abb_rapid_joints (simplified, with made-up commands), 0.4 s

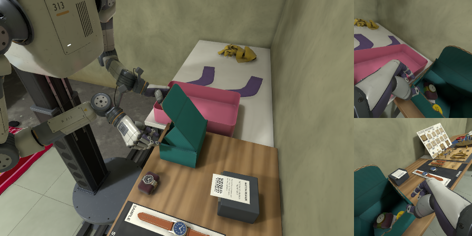R joints -14 19 -50 123 -57 -73 136, 397 -74 915, 71 40 -58, 50 -86 2, 13, tips 15 27 124, 15 67 125, 7 43 74, -10 40 65, -22 39 58. L joints -22 19 -38 126 -54 -63 131, 396 112 916, 70 -42 -58, -51 -86 -1, 13, tips 15 -27 124, 15 -67 125, 7 -43 72, -10 -41 65, -21 -39 58. Torso joints 800. Base. Camera 613 -511 1443, -23 71 -66, 95 31 1
T_ROB_R: MoveAbsJ [-13.7,18.6,-49.8,122.6,-56.8,-72.9,135.7], v10, fine, tool0;
T_ROB_R: g_MoveTo 12.9;
T_ROB_R: Set_thumb [15.2,27.1,124.3];
T_ROB_R: Set_index [15.0,66.6,125.4];
T_ROB_R: Set_middle [6.5,43.4,74.0];
T_ROB_R: Set_ring [-9.8,40.3,64.6];
T_ROB_R: Set_little [-21.6,39.4,58.4];
T_ROB_L: MoveAbsJ [-22.4,18.6,-38.3,126.4,-54.4,-62.6,131.0], v10, fine, tool0;
T_ROB_L: g_MoveTo 12.6;
T_ROB_L: Set_thumb [15.2,-27.5,124.2];
T_ROB_L: Set_index [15.2,-66.8,125.3];
T_ROB_L: Set_middle [6.7,-43.4,71.8];
T_ROB_L: Set_ring [-9.8,-40.6,64.6];
T_ROB_L: Set_little [-21.5,-39.3,58.4];
Set_torso [799.9];
Set_base [0.0,0.0,0.0];

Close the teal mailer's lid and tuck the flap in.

T_ROB_R: MoveAbsJ [-16.6,24.0,-52.3,129.1,-64.5,-75.9,130.4], v150, fine, tool0;
T_ROB_R: g_MoveTo 18.8;
T_ROB_R: Set_thumb [15.3,23.1,124.3];
T_ROB_R: Set_index [15.5,70.8,125.3];
T_ROB_R: Set_middle [6.5,43.5,74.2];
T_ROB_R: Set_ring [-9.8,40.3,65.6];
T_ROB_R: Set_little [-21.6,39.5,59.6];
T_ROB_L: MoveAbsJ [-22.9,34.7,-33.9,134.3,-40.6,-58.0,123.8], v200, fine, tool0;
T_ROB_L: g_MoveTo 3.7;
T_ROB_L: Set_thumb [15.3,-34.2,123.2];
T_ROB_L: Set_index [15.3,-60.3,124.4];
T_ROB_L: Set_middle [5.7,-43.5,74.3];
T_ROB_L: Set_ring [-9.8,-40.6,66.1];
T_ROB_L: Set_little [-21.1,-39.3,59.8];
Set_base [0.0,-0.2,0.0];
